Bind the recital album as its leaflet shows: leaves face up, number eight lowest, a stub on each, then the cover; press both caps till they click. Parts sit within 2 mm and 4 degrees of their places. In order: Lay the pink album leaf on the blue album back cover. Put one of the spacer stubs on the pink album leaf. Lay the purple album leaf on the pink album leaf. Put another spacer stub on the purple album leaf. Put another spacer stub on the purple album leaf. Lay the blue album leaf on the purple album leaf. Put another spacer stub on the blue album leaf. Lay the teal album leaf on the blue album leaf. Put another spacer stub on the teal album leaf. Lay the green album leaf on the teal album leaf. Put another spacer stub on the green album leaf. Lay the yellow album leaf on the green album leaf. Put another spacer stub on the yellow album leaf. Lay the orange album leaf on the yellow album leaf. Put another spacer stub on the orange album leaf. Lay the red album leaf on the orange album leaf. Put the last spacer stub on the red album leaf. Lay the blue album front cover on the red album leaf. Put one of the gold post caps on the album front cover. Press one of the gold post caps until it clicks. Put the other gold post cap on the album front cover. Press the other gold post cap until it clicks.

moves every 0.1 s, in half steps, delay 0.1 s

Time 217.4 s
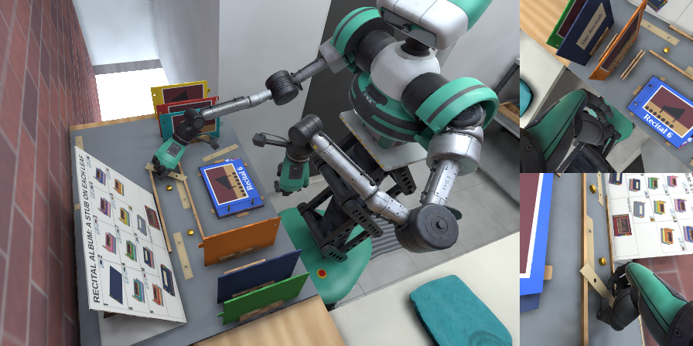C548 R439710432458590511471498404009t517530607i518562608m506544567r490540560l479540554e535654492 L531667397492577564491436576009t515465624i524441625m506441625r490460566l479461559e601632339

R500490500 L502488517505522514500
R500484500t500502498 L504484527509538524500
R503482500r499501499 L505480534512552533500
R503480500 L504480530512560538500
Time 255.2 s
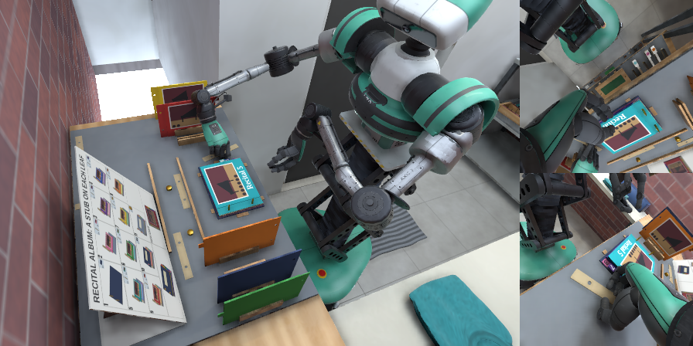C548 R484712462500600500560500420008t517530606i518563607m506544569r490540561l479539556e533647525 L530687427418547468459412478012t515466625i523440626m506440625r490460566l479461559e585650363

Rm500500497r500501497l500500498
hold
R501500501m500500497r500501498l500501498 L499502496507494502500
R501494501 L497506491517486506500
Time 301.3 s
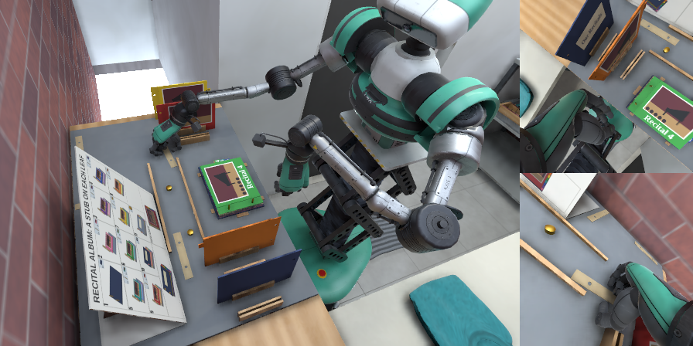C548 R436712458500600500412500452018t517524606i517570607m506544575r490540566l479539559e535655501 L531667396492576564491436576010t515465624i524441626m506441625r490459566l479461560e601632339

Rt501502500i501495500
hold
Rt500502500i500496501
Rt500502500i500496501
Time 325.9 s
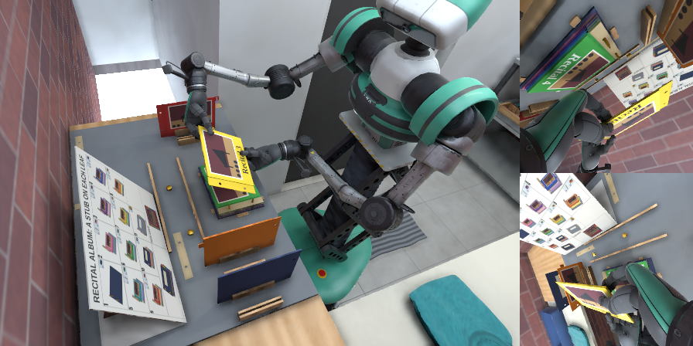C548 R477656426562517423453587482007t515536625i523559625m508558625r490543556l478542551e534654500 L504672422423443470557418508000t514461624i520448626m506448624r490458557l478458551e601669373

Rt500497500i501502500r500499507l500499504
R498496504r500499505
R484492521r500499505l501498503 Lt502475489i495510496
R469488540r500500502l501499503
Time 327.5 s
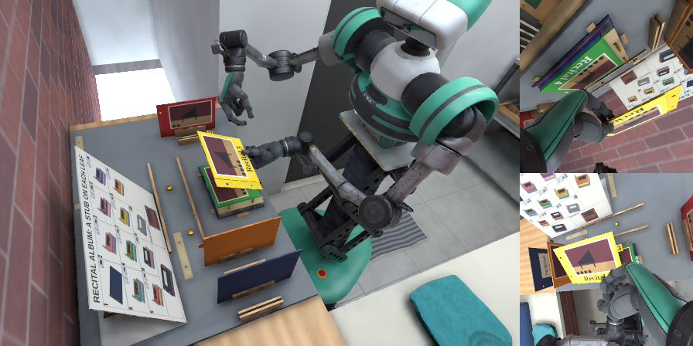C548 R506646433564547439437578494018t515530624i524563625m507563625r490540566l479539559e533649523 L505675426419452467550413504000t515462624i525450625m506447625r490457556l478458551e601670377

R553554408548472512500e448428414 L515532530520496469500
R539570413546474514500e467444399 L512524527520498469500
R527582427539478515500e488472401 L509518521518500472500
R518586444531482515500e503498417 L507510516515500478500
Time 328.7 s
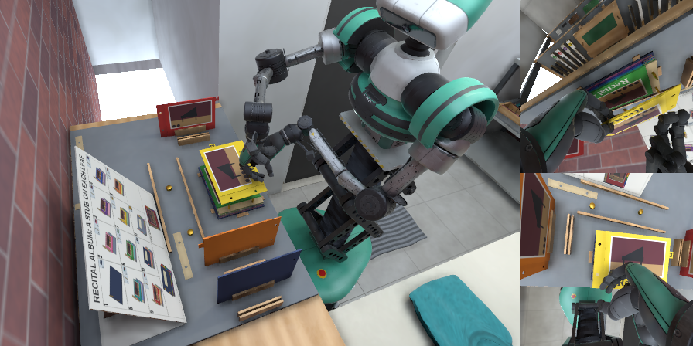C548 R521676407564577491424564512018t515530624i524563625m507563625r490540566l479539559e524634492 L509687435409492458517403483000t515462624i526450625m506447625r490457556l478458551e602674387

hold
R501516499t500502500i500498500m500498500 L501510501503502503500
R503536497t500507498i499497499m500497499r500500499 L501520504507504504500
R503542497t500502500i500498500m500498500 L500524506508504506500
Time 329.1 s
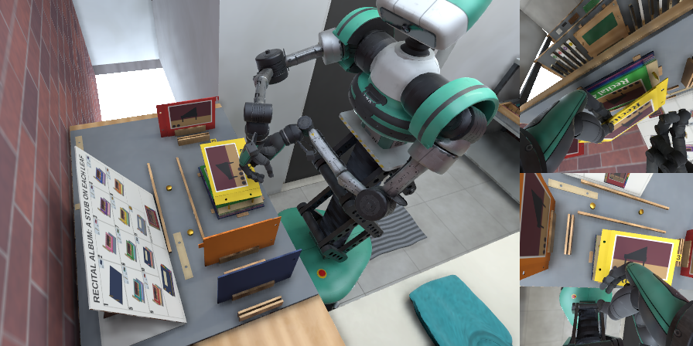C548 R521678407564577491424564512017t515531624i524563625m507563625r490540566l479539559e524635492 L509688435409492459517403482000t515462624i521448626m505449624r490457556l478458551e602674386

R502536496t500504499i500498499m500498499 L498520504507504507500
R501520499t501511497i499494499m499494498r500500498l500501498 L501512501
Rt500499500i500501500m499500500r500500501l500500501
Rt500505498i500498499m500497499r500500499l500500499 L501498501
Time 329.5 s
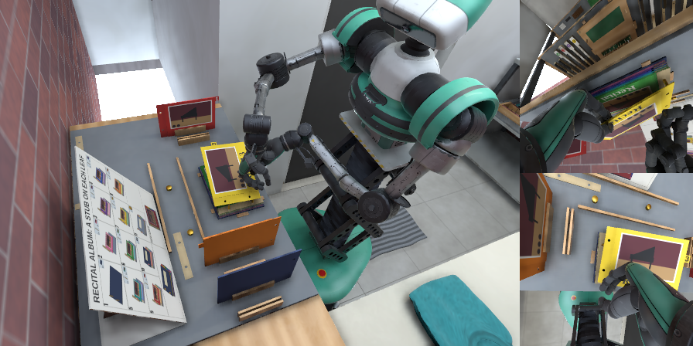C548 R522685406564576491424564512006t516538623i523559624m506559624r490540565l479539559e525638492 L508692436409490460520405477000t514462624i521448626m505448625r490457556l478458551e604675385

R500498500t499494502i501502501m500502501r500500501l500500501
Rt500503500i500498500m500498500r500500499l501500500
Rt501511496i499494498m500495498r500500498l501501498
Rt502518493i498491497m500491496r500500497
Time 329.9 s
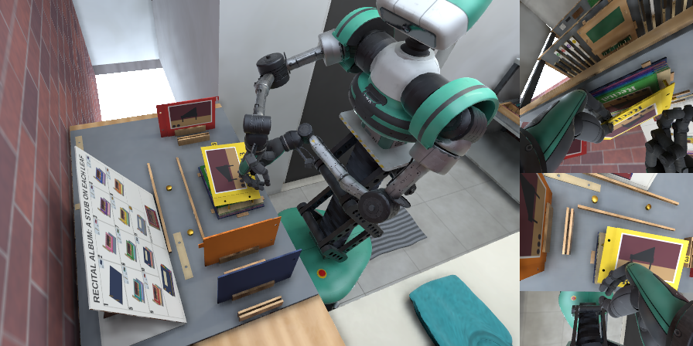C548 R522685406564577491424564512004t515539623i524558624m506557624r490540565l479539559e525638492 L509693436409490461520405477000t514462624i521448626m505448625r490457556l478458551e604675385

Rt499492503i500503502m500503502r500500502l500500501
Rt499488504r500500502 L500496500
R500492500i501504501r500500502 L500488500
R500486500t500496501 L500482500
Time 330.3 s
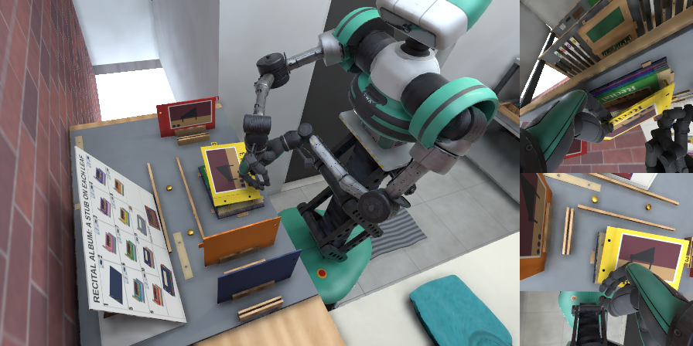C548 R522685406564577491424564512007t515536624i523558626m506558625r490540565l479539559e525638492 L509692436409490461520405477000t514462624i521448626m505448625r490457556l478458551e604675385

L500486500t504475489m501508496
hold
hold
hold
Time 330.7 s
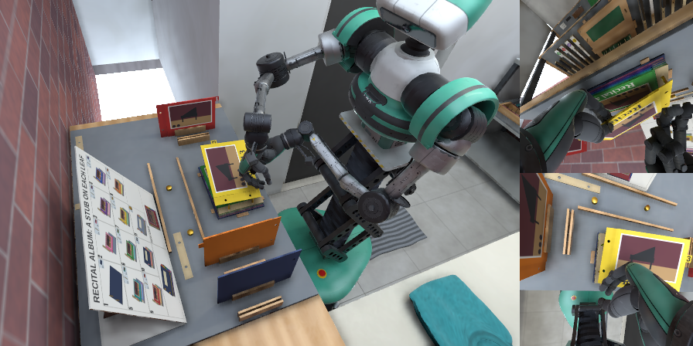C548 R522684406564577491424564512010t515534625i524559625m506559625r490540566l479539559e525638492 L508690436409490461520405476000t514462624i521448626m507448625r490457556l478458551e604675385

hold
R500502500 L503496497497494494500
R500506500 L504496496495488489500
L503496497497490491500
hold
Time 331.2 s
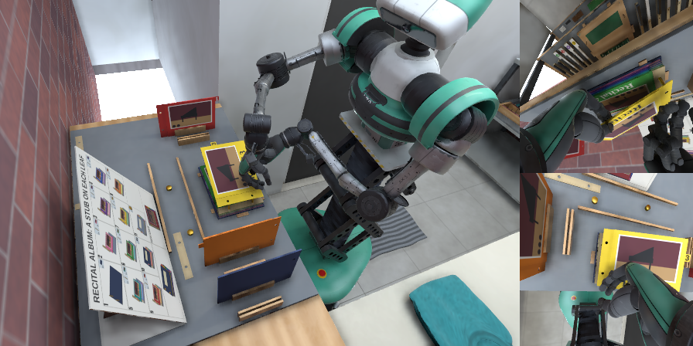C548 R522685406564577491424564512010t515534625i524559625m506559625r490540566l479539559e525638492 L509690436410493457517404479000t514462624i521448626m507448625r490457556l478458551e603675387

R501498501 L500498500500500500500
hold
hold
hold
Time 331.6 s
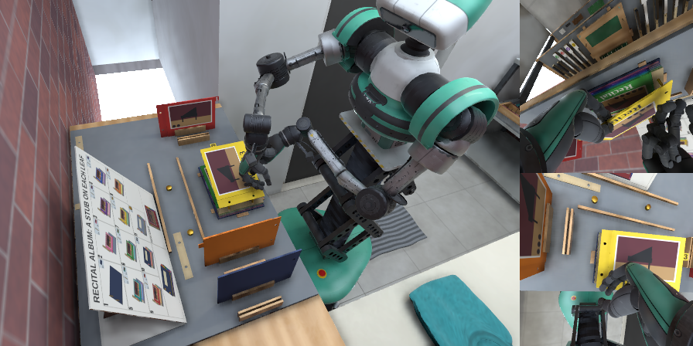C548 R522685406564577491424564512010t515534625i524559625m506559625r490540566l479539559e525638492 L509690435411494456516404479000t514462624i521448626m507448625r490457556l478458551e603675388

R501512501 L500506500
R503526503 L500514500
R501530504 L500516500
R500526503499500501500 L500512500
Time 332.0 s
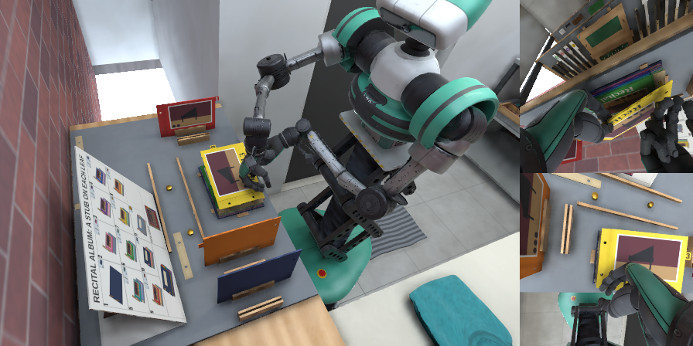C548 R522689407564577491424564512010t515534625i524559625m506559625r490540566l479539559e526640492 L509692436411494456516404479000t514462624i521448626m507448625r490457556l478458551e603675388

R501516501
hold
hold
hold
hold
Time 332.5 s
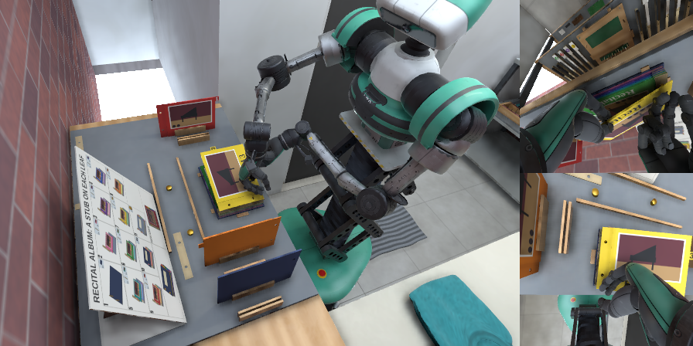C548 R522692407563577491424564512010t515534625i524559625m506559625r490540566l479539559e527641493 L509694436410494456516404479000t514462624i521448626m507448625r490457556l478458551e603675388

R500504500 L500498500499500501500t501487495i500508497m499504498
R499510499 L500498500500500500500t500501500i500501500m500501500
R499512499 L501498501499504487500i499499500m500499500
R499510499 L503500506495508472500t500501500i499499500m500498500
R499508499m500501500 L501502510494512456500t500501500i499497500m500498500
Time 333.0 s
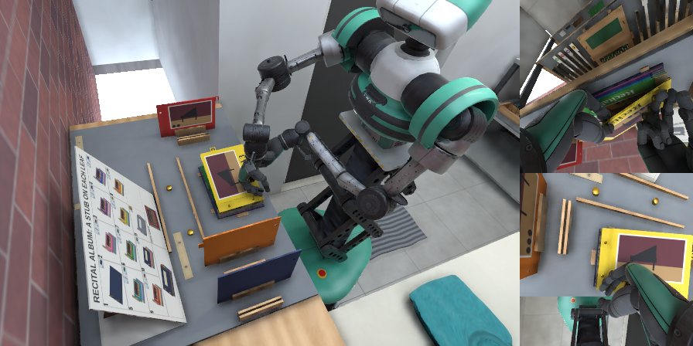C548 R522694407563577491424564512010t515534625i524559625m506558625r490540566l479539559e527642493 L509694435410497457513403480002t514464624i521447626m507447625r490457556l478458551e603675388

R500504500m501502500 L501504516494514445500t500502500i500493501m500497500
R500502500500502500500 L499506523500510445500t500504500i500490500m500494500r500500503l500502502
L499510534510504452500t500504500i502489498r500501504l500501503e454478536
R500494500 L500512547509502466500t500501500i503491497r500503504l501502505e453470526
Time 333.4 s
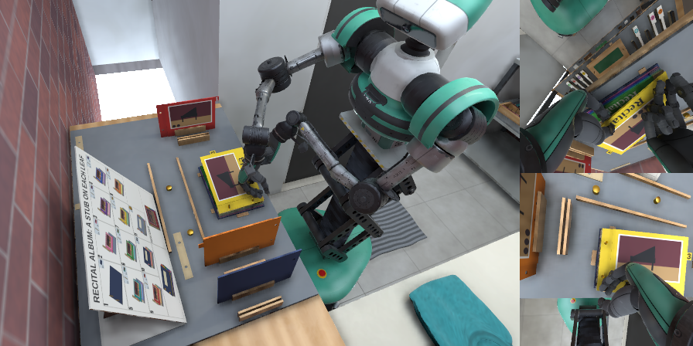C548 R522696407563577491424564512010t515534625i524559625m507559625r490540566l479539559e527642492 L509697439411529465475405483009t515467624i520442627m507443625r490458557l478459552e597672393

R500486500 L503512555506500480500t500499500i503496498r500502505l500500504e456470523
R497464500m499500500 L513508560504500490500i502502500r500501505l500500503e463474519
R491440503 L524498557i500504501r500499503l500500502e469476513
R474418505 L535462536501500499500i500504501r500500502e466470491
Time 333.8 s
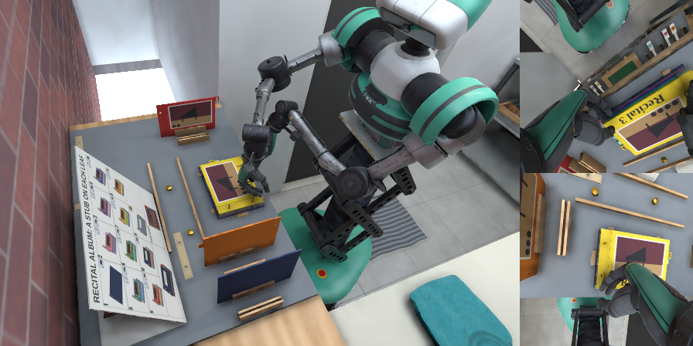C548 R521693407563577491424564512011t515534625i524559625m507560625r490540566l479539559e527641492 L511701451418546467459411479015t515467624i524436624m507440625r490460563l478460557e587666399

R462414509m500499500 L539432509r500500502l501500501e462462469
R463432508 L535430497501500499500e467466468
R473452504 L524446493l500500501e475472477
R486476503 L513470496l500501501e488486487
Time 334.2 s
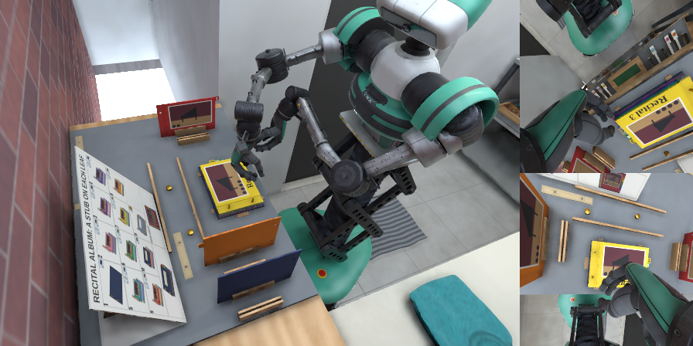C548 R514676408563577490424564512010t515534625i524559625m506559625r490540566l479539559e524634492 L518690455418547468459412478012t514467624i524440625m507440625r490460566l479460558e579658395

R496490501
hold
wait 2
Rt504502500i501505501m500501500
Rt527511497i503526502m501515504r500499504l500500501
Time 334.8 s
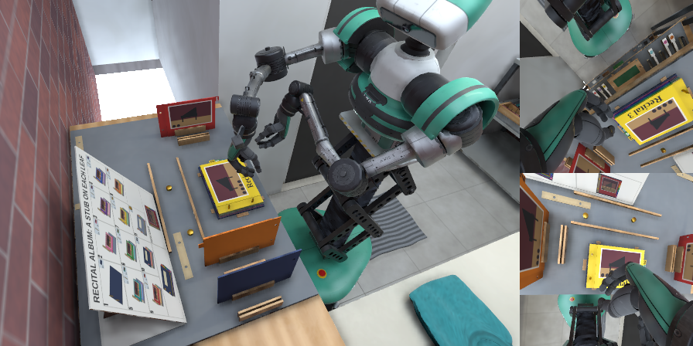C548 R513673408563577491424564512010t515534625i524559625m506559625r490540566l479539559e523632492 L520686455418547467458412478012t514467624i524440625m507440625r490460566l479461559e577656393

Rt545529484i504557492m501548504r498509534l500499514
Rt543545469i503570475m499569493r494550554l493521540
Rt519551459i500552472m497569476r493594531l483564537
Rt494542465r494592494l481576511
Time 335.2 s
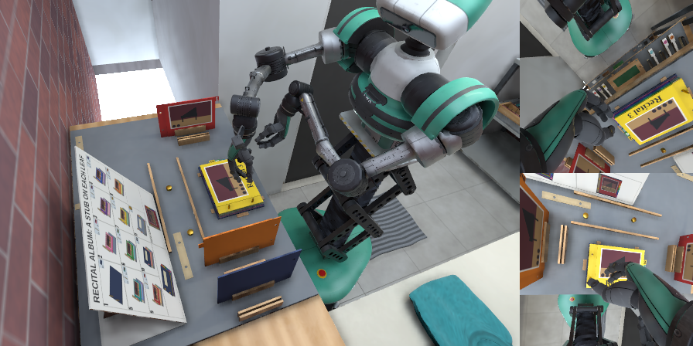C548 R513673408563577491424564512036t562562610i528617618m507608630r488552605l479540580e523632492 L520686455418547467458412478012t514467624i524440625m507440625r490460566l479461559e577656393

Rt489523480i499509491m499518486r498553477l487557485
Rt493507495i500502498m500503497
Rt497496506i501493507m500480512r501494505l499506495
Rt493489513i502485513m500424516r503445522l503478514
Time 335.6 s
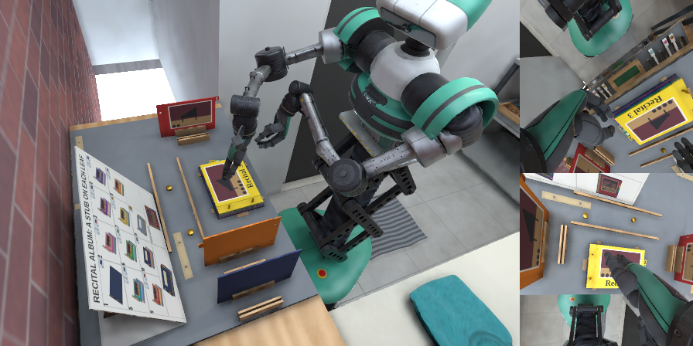C548 R513673408563577491424564512029t558602576i527643598m504649607r482644599l459619589e523632492 L520686455418547467458412478012t514467624i524440625m507440625r490460566l479461559e577656393

Rt485483515i501474519m501398478r506403497l513435510
Rt479481514i501480513m501423443r507412454l518421475
Rt483489505m501470449r499455443l512448452
Rt492495500i500492504l507484463
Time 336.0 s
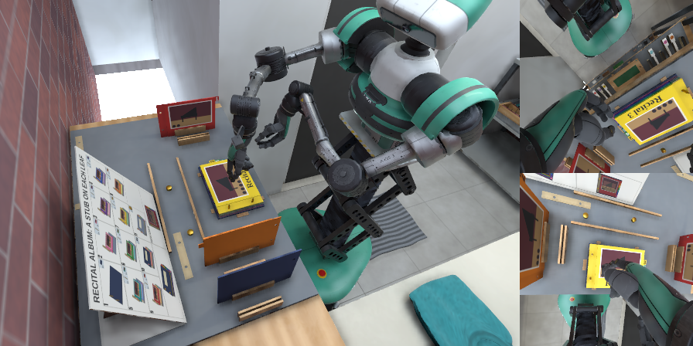C548 R513673408563577491424564512000t542585593i529618617m505542590r489545597l471552595e523632492 L520686455418547467458412478012t514467624i524440625m507440625r490460566l479461559e577656393

Rt497498500m500500493r501501487l503500487
Rt500498501m500501495r501501494l501501495
R503492511497498500500t500498501r500501497l500502497
R508484528490498501500t500499500l500501498
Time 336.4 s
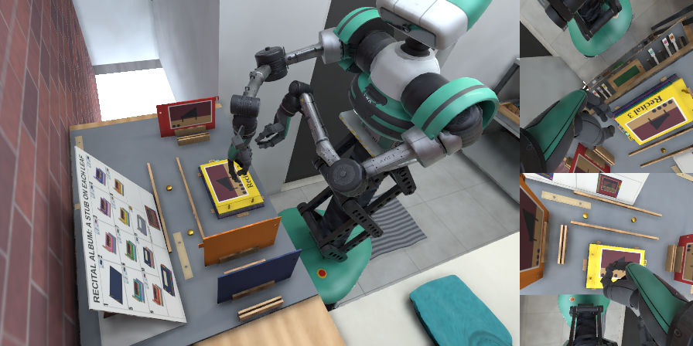C548 R513673408563577491424564512000t533579595i529610621m505540565r490537560l478537557e523632492 L520686455418547467458412478012t514467624i524440625m507440625r490460566l479461559e577656393

R519474551490498501500r500500499e496504568
R532466571499498499500e495494576
R538456580504500499500e494472578
R538448580507500499500e493450576
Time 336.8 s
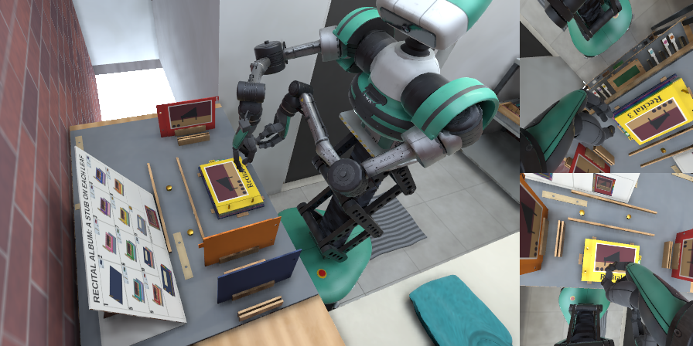C548 R517668418563577488424564508000t533578595i529610621m505540564r490538559l478538555e522632505 L520686455418547467458412478012t514467624i524440625m507440625r490460566l479461559e577656393

R531450567509500497500e496450562
R523462547e499460542
R512476527503500497500e499474525
Re500488511
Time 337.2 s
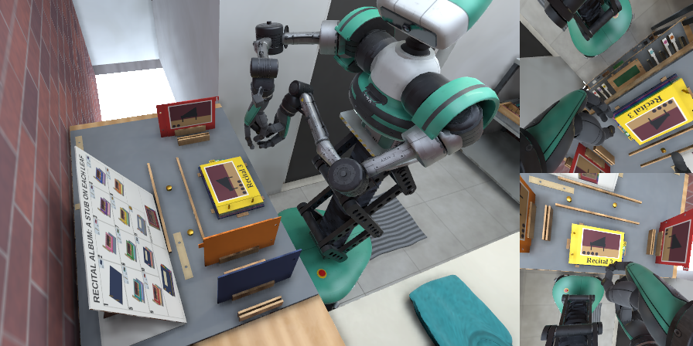C548 R524659433563577490424564511000t533578595i529610621m505540564r490538558l478538555e521622518 L520686455418547467458412478012t514467624i524440625m507440625r490460566l479461559e577656393

R501496501501500499500
hold
hold
R500498500 B500500502
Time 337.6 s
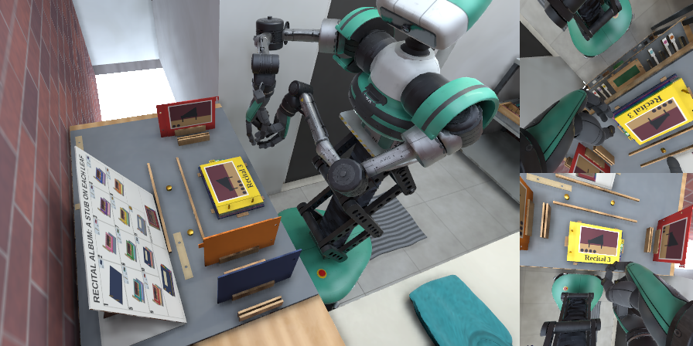C548 R524658434563577491424564512000t533578595i529610621m505540564r490538558l478538555e521620519 L520686455418547467458412478012t514467624i524440625m507440625r490460566l479461559e577656393

B500499508
B499497516
B498495525
B498494534
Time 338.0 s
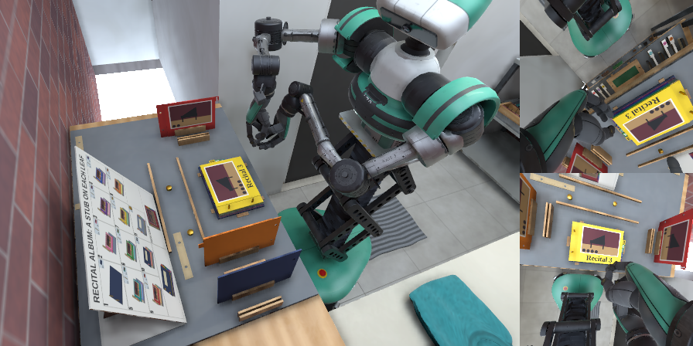C548 R524658432564577492424564510000t533578595i529610621m505540564r490538558l478538555e519620518 L520686453419547465459412477012t514467624i524440625m507440625r490460566l479461559e579656393

B498493542
B498491550
B498490557
B497489563
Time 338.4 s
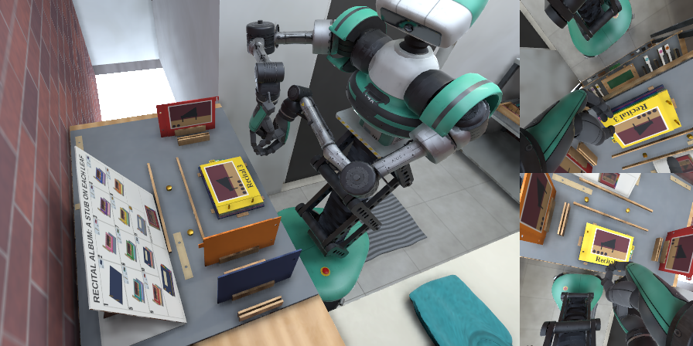C548 R528658424564577500423564501000t533578595i529610621m505540564r490538558l478538555e512620508 L521686444424547456462412472012t514467624i524440625m507440625r490460566l479461559e586656392

B497488568
B497487572
B497487576
B496486579
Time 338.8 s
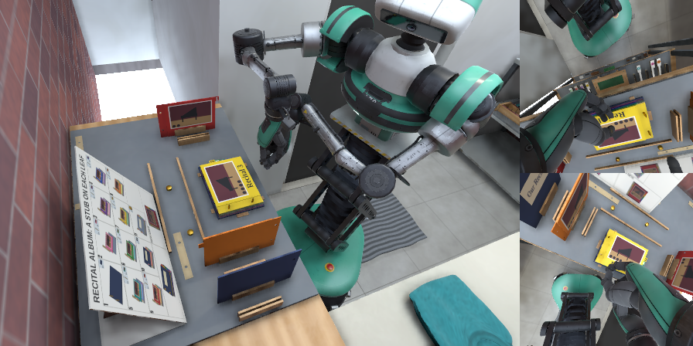C548 R535658412563577513425564485000t533578595i529610621m505540564r490538558l478538555e502620491 L524686430434547441469412465012t514467624i524440625m507440625r490460566l479461559e599656392

B496485581
B497485582
B497486582
B497486580
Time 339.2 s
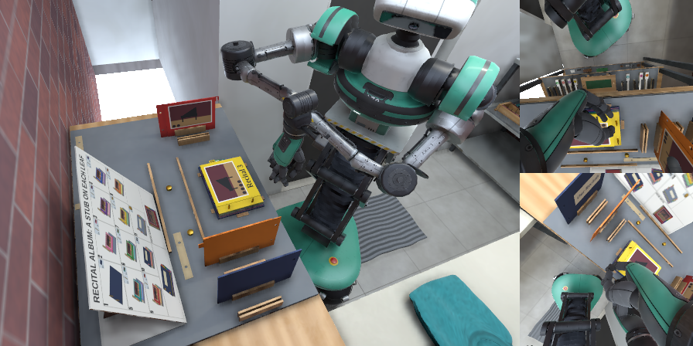C548 R546658399558577528431564467000t533578595i529610621m505540564r490538558l478538555e495620468 L531686414451547427478412458012t514467624i524440625m507440625r490460566l479461559e613656395

B497486578
B497487575
B497488571
B497488566
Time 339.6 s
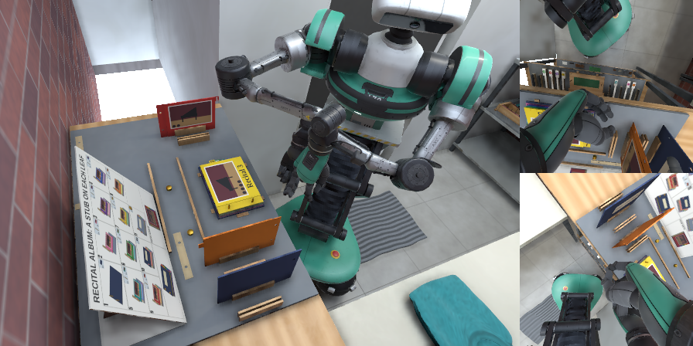C548 R560658390549577541441564452000t533578595i529610621m505540564r490538558l478538555e495620444 L542686400469547417489412454012t514467624i524440625m507440625r490460566l479461559e626656402

B497489560
B497491553
B498492546
B498493538
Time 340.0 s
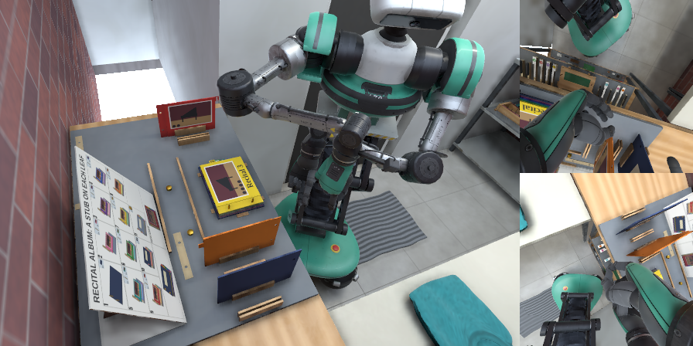C548 R572658385541577550451564441000t533578595i529610621m505540564r490538558l478538555e498620427 L553686392485547413497412453012t514467624i524440625m507440625r490460566l479461559e635656409

B499495530
B499497522
B499498513
hold
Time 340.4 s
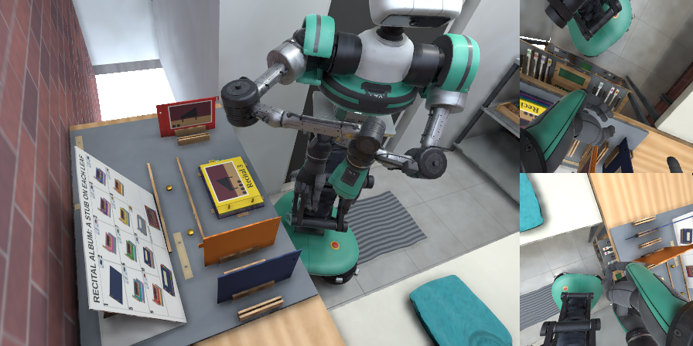C548 R579658384536577553456564437000t533578595i529610621m505540564r490538558l478538555e501620418 L559686389494547412502412453012t514467624i524440625m507440625r490460566l479461559e639656413

hold
hold
hold
R474506505496502493500
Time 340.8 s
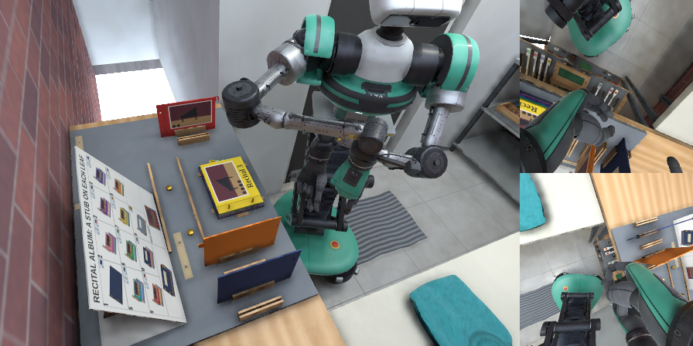C548 R579658384535577554457564437000t533578595i529610621m505540564r490538558l478538555e501620417 L559686389494547412502412453012t514467624i524440625m507440625r490460566l479461559e639656414

R445516511489506486500
R413526516484508477500
R392534520481510471500
R382534524479512470500
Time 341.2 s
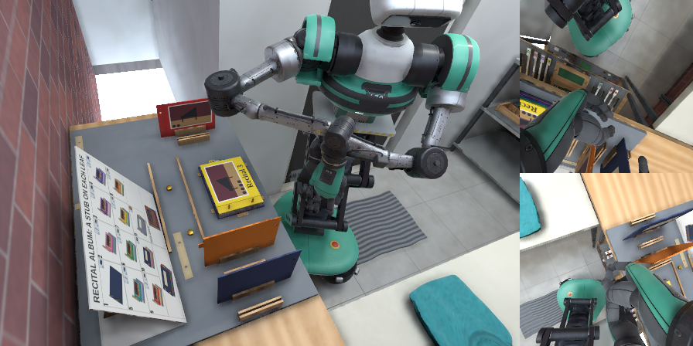C548 R566663385547576545462563432000t533578595i529610621m505540564r490538558l478538555e489622430 L559686388494547412502412453012t514467624i524440625m507440625r490460566l479461559e639656414

R381532528479514473500
R381528528481516474500
R381524528481518477500
R380518531481522480500
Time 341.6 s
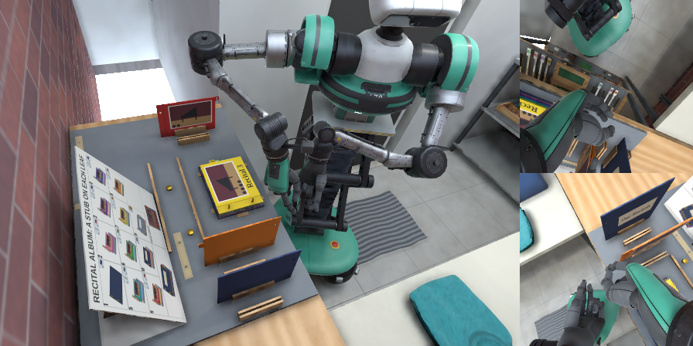C548 R541670391566570528468560427000t533578595i529610621m505540564r490538558l478538555e473614465 L559686389494547412502412453012t514467624i524440625m507440625r490460566l479461559e639656414

R379514535482524481500e512434608
R378510537486524486500
R380506540487526490500
R383502543490528493500
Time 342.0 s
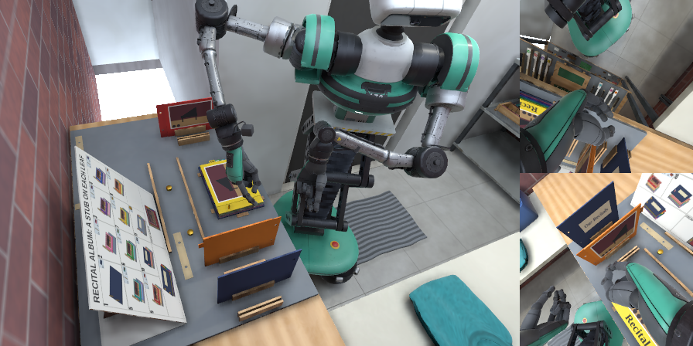C548 R515673398578563507462555426000t533578595i529610621m505540564r490538558l478538555e475599489 L559686389494547412502412453012t514467624i524440625m507440625r490460566l479461559e639656414

R384496544492528497500
R387494547496528501500
R390490547498530504500
R391486549501530507500
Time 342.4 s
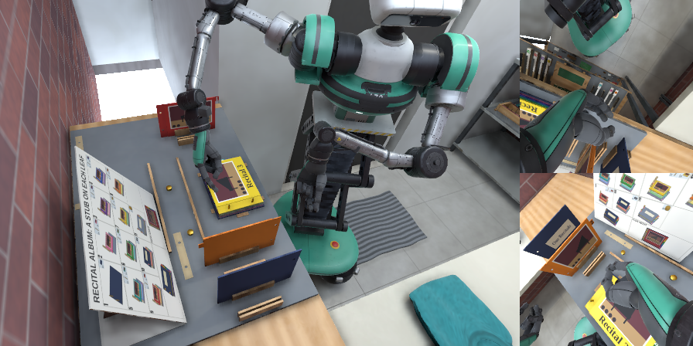C548 R489672407578562487447552433000t533578595i529610621m505540564r490538558l478538555e480593504 L559686389494547412502412453012t514467624i524440625m507440625r490460566l479461559e639656414

R391484549504532510500
R393484550507532513500
R393484550508532514500
R393482550511534517500
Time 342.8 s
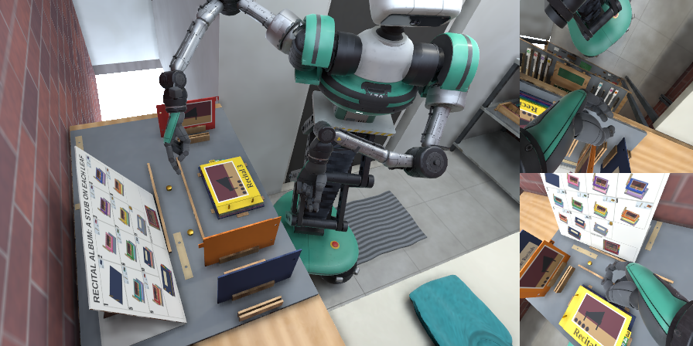C548 R465670417567568471429549449000t533578595i529610621m505540564r490538558l478538555e485589511 L559686389494547412502412453012t514467624i524440625m507440625r490460566l479461559e639656414

R394482549514534520500
R396484547516534523500
R393486547518532524500
R393490544519532526500
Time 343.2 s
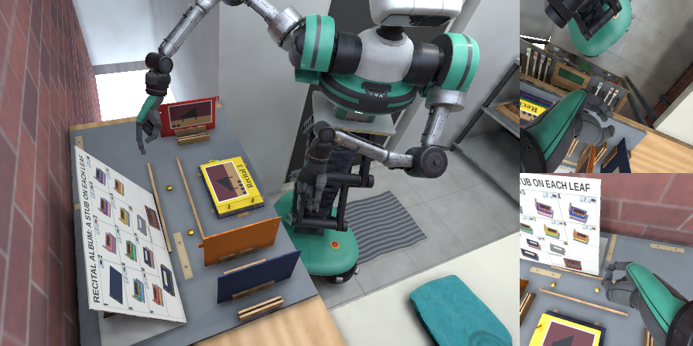C548 R440667427547580464412540475000t533578595i529610621m505540564r490538558l478538555e488581511 L559686389494547412502412453012t514467624i524440625m507440625r490460566l479461559e639656414

R394494543522532529500
R394500543525530529500
R393506539525530529500
R392514537526528530500
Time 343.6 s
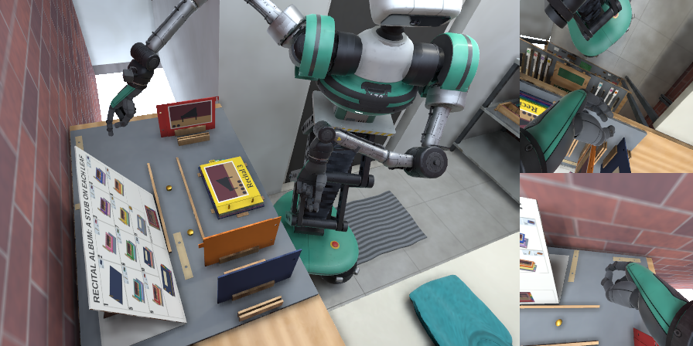C548 R416667437522593470403523502000t533578595i529610621m505540564r490538558l478538555e487574501 L559686389494547412502412453012t514467624i524440625m507440625r490460566l479461559e639656414

R395524534529526530500
R397538532528524529500
R402552528528520529500
R408570522526516525500
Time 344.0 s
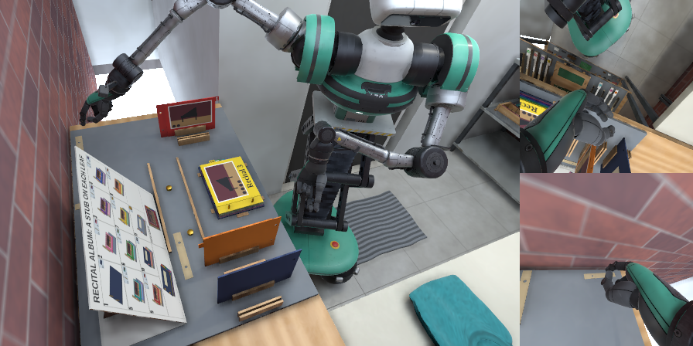C548 R392673445497599487402500522000t533578595i529610621m505540564r490538558l478538555e480576483 L559686389494547412502412453012t514467624i524440625m507440625r490460566l479461559e639656414

R419584517524514522500
R439598514518510519500
R457602513514508514500
R479586509508506509500
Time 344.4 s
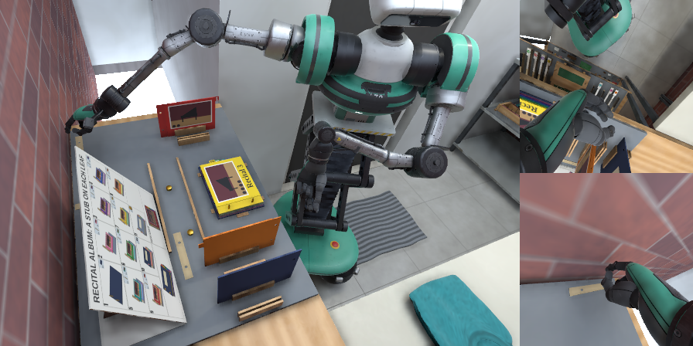C548 R375692448483599504406483529000t533578595i529610621m505540564r490538558l478538555e473601474 L559686389494547412502412453012t514467624i524440625m507440625r490460566l479461559e639656414

R494562506
R501532499
hold
hold
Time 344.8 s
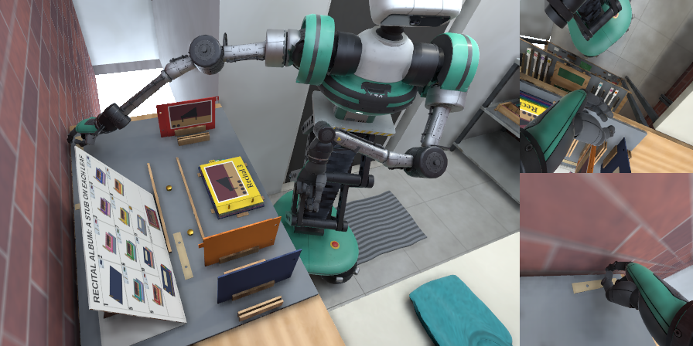C548 R373703450481598506407480531000t533578595i529610621m505540564r490538558l478538555e473620473 L559686389494547412502412453012t514467624i524440625m507440625r490460566l479461559e639656414

R501500501
R501500501
hold
hold
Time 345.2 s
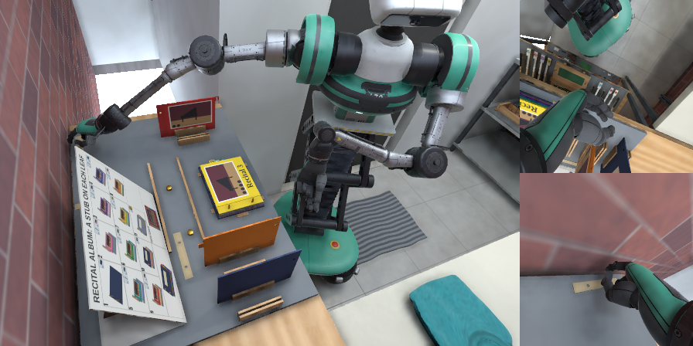C548 R373703449481598506407480531000t533578595i529610621m505540564r490538558l478538555e473620473 L559686389494547412502412453012t514467624i524440625m507440625r490460566l479461559e639656414

hold
hold
hold
R503496500
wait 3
R500520497
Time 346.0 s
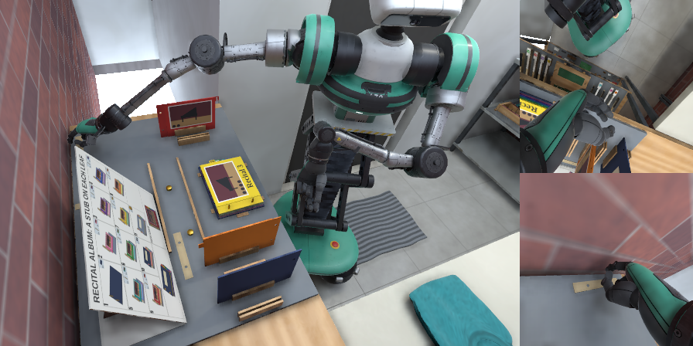C548 R373703449481598506407480531000t533578595i529610621m505540564r490538558l478538555e473620473 L559686389494547412502412453012t514467624i524440625m507440625r490460566l479461559e639656414

R500542494
R502546496
R501532499
R501514501
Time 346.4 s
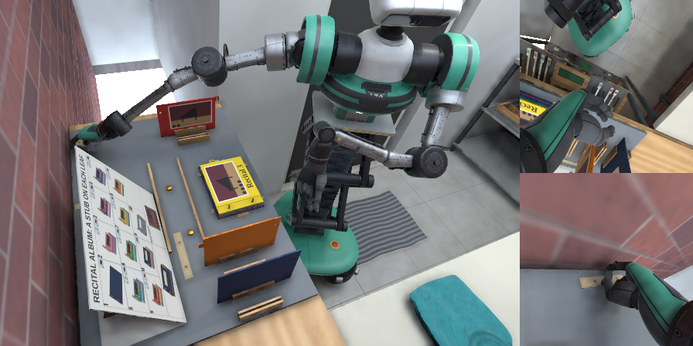C548 R373710449481598506407480531000t533578595i529610621m505540564r490538558l478538555e475629470 L559686389494547412502412453012t514467624i524440625m507440625r490460566l479461559e639656414

R503500503501500501500
hold
hold
hold
